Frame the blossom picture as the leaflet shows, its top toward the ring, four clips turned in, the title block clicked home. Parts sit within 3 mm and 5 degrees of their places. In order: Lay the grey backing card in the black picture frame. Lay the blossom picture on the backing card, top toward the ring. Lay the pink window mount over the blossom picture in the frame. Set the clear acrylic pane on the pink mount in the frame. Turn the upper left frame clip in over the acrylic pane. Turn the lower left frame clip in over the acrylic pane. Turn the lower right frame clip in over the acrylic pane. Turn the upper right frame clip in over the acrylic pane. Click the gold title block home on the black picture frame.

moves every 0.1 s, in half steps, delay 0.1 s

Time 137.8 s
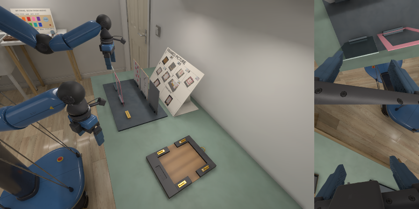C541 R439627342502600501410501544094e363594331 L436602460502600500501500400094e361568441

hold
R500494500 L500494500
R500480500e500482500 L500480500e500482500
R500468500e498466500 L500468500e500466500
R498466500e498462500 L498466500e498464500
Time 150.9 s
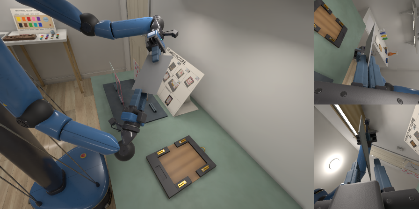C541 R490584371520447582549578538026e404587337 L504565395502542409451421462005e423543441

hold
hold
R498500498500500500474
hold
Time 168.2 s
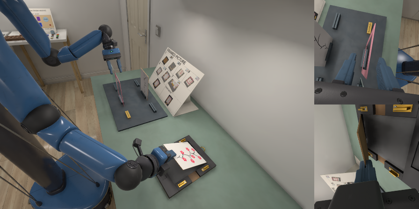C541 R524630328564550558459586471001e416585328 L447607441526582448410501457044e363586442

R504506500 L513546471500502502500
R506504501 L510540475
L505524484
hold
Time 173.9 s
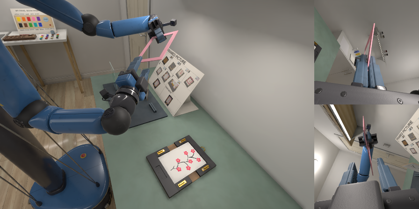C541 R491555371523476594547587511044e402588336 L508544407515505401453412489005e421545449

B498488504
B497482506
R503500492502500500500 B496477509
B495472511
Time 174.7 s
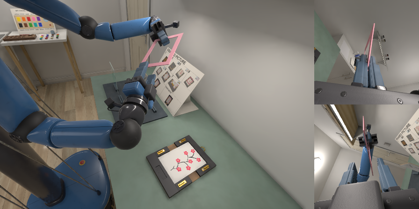C541 R497555360518475595546587514044e410588321 L512544397520504402454412486005e423545435

B493452518
B492451519
B492449519
B492448519
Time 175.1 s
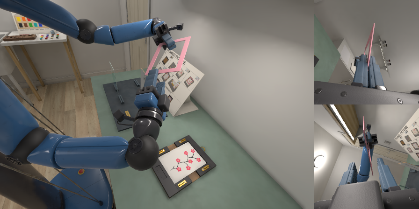C541 R505555348513475596546587517044e420588304 L518544386526504403454412484005e427545419

B492448520
B492449519
B493451518
B493453518
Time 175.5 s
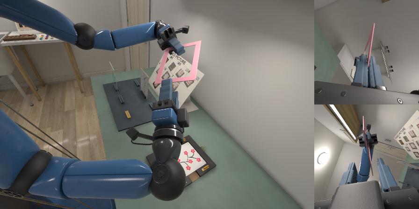C541 R514556335507475597544587519044e432588287 L525544374531505405456412481005e432545401

B493456517
B494459516
B495463514
B495467512
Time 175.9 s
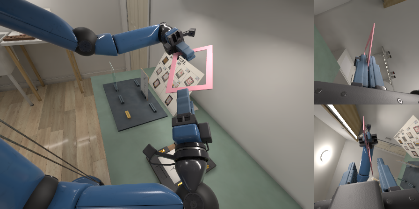C541 R523556325502475597543587522044e443588272 L532544364536505407457412479005e437545387

B495473510
B496479508
B497484506
B498489504
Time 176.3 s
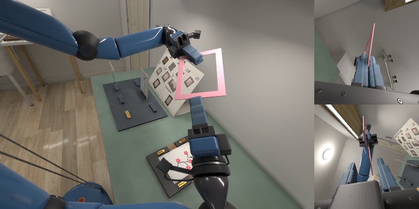C541 R529556318499475597543588523044e451588264 L536544357539505408457412477005e441545378

hold
hold
hold
hold
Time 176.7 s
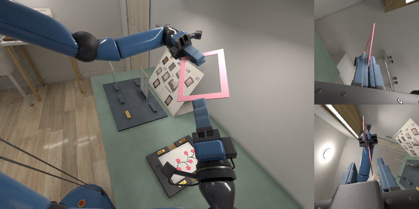C541 R530556317498475597542587523044e452588262 L537544356540505408457412477005e442545376

hold
hold
R502500520500500500482
R502498544498500500500
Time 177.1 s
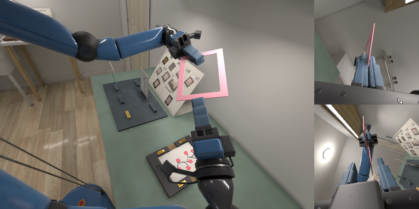C541 R529555317498475597543587523044e452588262 L537544357540504408457412477005e442545376

R501494552
R498490546
R498492528
hold
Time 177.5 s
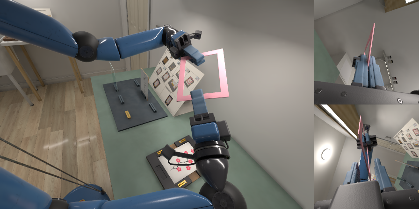C541 R530554327498476597543588523026e453587263 L537544357540504408457412477005e442545376

hold
R500500496500500500474
hold
hold
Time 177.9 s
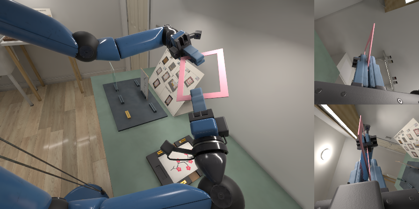C541 R530554328498476597543588522012e454587263 L537544357540505408457412477005e442545376

hold
hold
hold
hold
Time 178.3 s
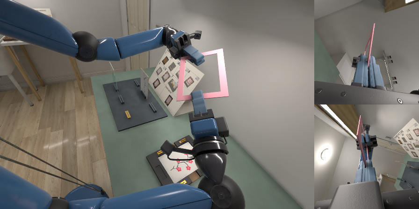C541 R530554328498476597543588522001e454587263 L537544357540504408457412478005e442545376

L500500500500500500519
L500500500
hold
hold
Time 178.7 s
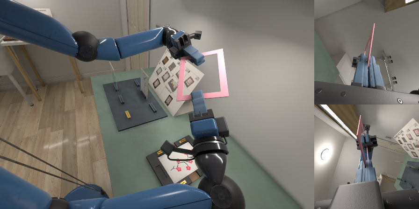C541 R530554328498476597543588522001e454587263 L537544357540504408457412478005e442545376

hold
hold
R498500498 L498498504
R499506484 L488498523
R502512474498500502500 L478498548502500500520
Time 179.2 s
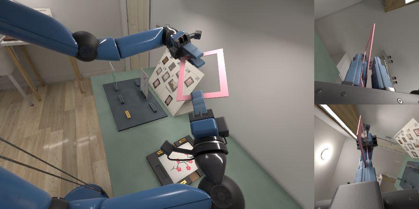C541 R530554328498476597543588522001e453587263 L537544357540504408457412478024e442545376

R503522488493504511500 L466500573506502499500
R503532512488506519500 L456504589510504497500
R504542528484508525500 L452508594516506497500
R507548537481510528500 L450512594520508496500
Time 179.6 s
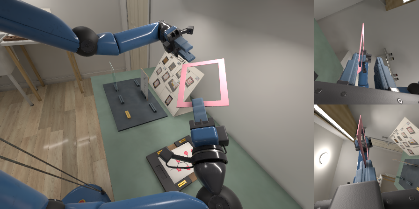C541 R531559326502481598536592517001e451588262 L530544371539508408456414474041e439542383

R505552537479512530500 L454516590527508494500
R503554534479514528500 L458522585531508493500
R501554532479516528500 L461526577533510491500
R499554530480518526500 L462530573535508489500
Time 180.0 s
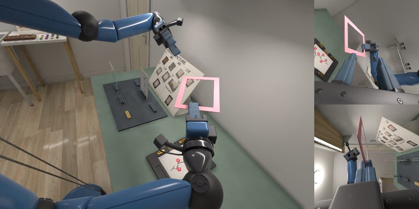C541 R532571334513498599516599500001e447588262 L520548392534524409451422461044e437532395

R498554526482520525500 L462536571535506487500
R496554524482522525500 L460540569533506487500
R494554522482526523500 L456542570533508487500
R491552515482528521500 L453544574533508487500
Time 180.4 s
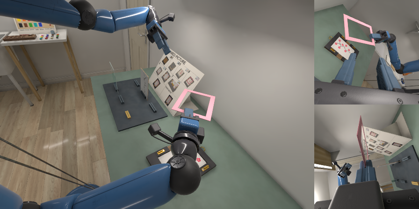C541 R532583340526516595495599485001e441588261 L511556407533543416442439446044e434526402

R487546509484530517500 L451544574533508487500
R484542503487532513500 L447544574533508489500
R477540490487534511500 L441546573535508489500
R470542475489536509500 L437546575535510491500
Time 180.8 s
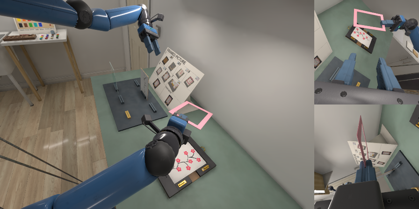C541 R530592343542530586479595477001e433587256 L502565422533558425434457438044e428527407

R468552457489534509500 L433544574533510493500
R469568441487530511500 L431542572533510493500
R475586440487526511500 L430544570533512495500
R485594446489520509500 L428540570530512497500
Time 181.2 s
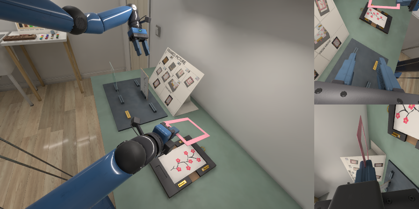C541 R522605334560542567464590476001e424584246 L486576441532574441426481435044e420534410

R495586465494512505500 L424538568530512499500
R503570484496508504500 L420538563530512501500
R503540494 L416538561528512502500
L413536559528512504500
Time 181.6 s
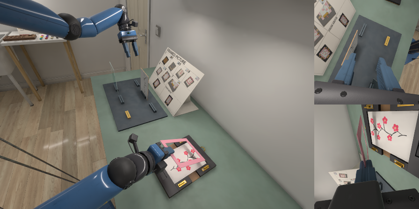C541 R521624327565549558457587475001e421583243 L469585455529586457420497440044e412540411

L411534554528514504500
L409532548526514506500
L408532544525514508500
L410534540523512510500
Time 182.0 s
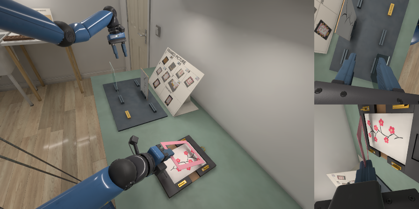C541 R521625326565549558457587475001e421583243 L449592467523593473414506449044e403547411

R502500500 L429534528517510510500
L452530516511508507500
L475518506
hold
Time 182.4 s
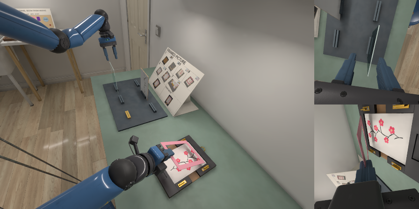C541 R521625326565549558457587475001e421583243 L433600474515598484410507457044e397553409

hold
hold
hold
R508510505496496498500 L500500500
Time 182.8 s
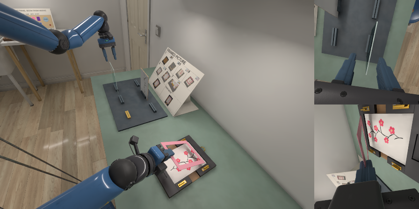C541 R521625326565549558457587475001e421583243 L432600474515598485410507457044e397554409

R517520508494492495500
R516522505
R506520503498500500500 L502502498
R500510504 L503518492494502503500
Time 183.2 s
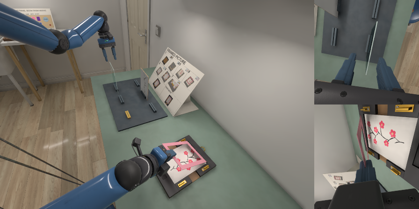C541 R523629327564550559459587471001e423584246 L432600474515598484410507457044e397554409

R497502506 L503536486487502507484
R500502504504502502500 L503548484490502505500
R500504502508504505500 L505556484494500501500
R502504500 L505554486
